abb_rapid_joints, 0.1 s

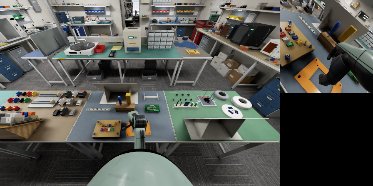R joints 0 -5 132 12 -91 -14, 489 65 80, 1 2 -100, 95 33 1, 41, tips 20 14 146, 20 94 140, 8 53 90, -14 49 80. Torso joints 628. Base. Head 0 45. Camera 111 0 811, 71 0 -71, 0 -100 0
MoveAbsJ [-0.4,-5.1,131.8,12.0,-90.7,-14.2], vmax, fine, tool0;
g_MoveTo 40.6;
Set_thumb [19.7,13.8,145.6];
Set_index [20.0,94.5,140.2];
Set_middle [7.7,52.7,89.9];
Set_ring [-13.5,48.6,79.7];
Set_torso [628.3];
Set_base [0.0,0.0,0.0];
Set_head [0.1,45.0];

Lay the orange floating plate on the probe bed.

MoveAbsJ [1.5,-4.4,128.4,7.9,-87.3,-10.8], vmax, fine, tool0;
g_MoveTo 29.4;
Set_thumb [21.7,22.8,128.6];
Set_index [22.0,86.5,130.2];
Set_middle [7.4,52.6,89.9];
Set_ring [-13.5,48.6,79.9];
Set_base [-0.2,0.0,0.0];
Set_head [0.1,45.1];
